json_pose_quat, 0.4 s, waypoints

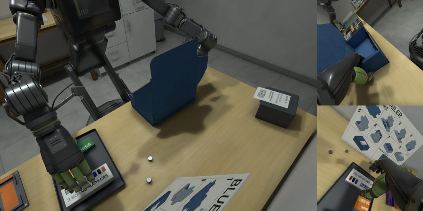R 639 -396 877, -1 1 -100, 100 -8 -2, 72, tips 15 3 124, 21 90 125, 4 90 125, -13 91 122, -27 91 109. L 546 121 800, 2 -4 -100, 7 100 -4, 3, tips 16 -46 121, 21 -64 125, 4 -64 124, -13 -65 121, -28 -79 109. Base. Camera 965 -392 1327, -55 47 -70, 68 73 -5
{"right": {"position": [0.639, -0.396, 0.877], "rotation": [0.010, -0.734, -0.679, 0.001], "gripper": 0.072, "thumb": [0.015, 0.003, 0.124], "index": [0.021, 0.090, 0.125], "middle": [0.004, 0.090, 0.125], "ring": [-0.013, 0.091, 0.122], "little": [-0.027, 0.091, 0.109]}, "left": {"position": [0.546, 0.121, 0.800], "rotation": [0.012, 0.033, 0.999, -0.021], "gripper": 0.003, "thumb": [0.016, -0.046, 0.121], "index": [0.021, -0.064, 0.125], "middle": [0.004, -0.064, 0.124], "ring": [-0.013, -0.065, 0.121], "little": [-0.028, -0.079, 0.109]}, "base": [0.000, 0.000, 0.000]}

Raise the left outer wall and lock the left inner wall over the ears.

{"right": {"position": [0.645, -0.402, 0.877], "rotation": [0.005, -0.747, -0.665, 0.002], "little": [-0.028, 0.092, 0.108]}, "left": {"position": [0.549, 0.121, 0.800], "rotation": [0.016, 0.032, 0.999, -0.019], "gripper": 0.000, "thumb": [0.020, -0.074, 0.104], "index": [0.020, -0.043, 0.116], "middle": [0.005, -0.057, 0.121], "ring": [-0.012, -0.062, 0.120], "little": [-0.027, -0.079, 0.109]}}
